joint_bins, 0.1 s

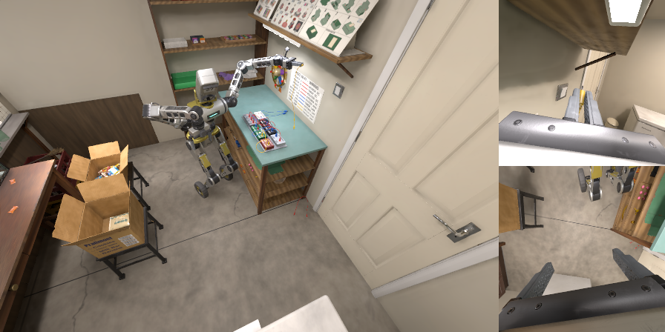R joints -16 135 39 99 -45 97 -147, 370 -283 1110, 0 0 -100, 0 100 0, 110. L joints 25 137 -30 77 32 29 -78, 411 600 1363, 99 5 12, 5 -100 -1, 10. Torso joints 312. Base. Camera 1193 -726 1882, -47 49 -73, 71 71 2

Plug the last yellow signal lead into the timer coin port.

128 128 128 127 128 128 128 255 128 135 125 133 108 144 148 0 127 128 128 128
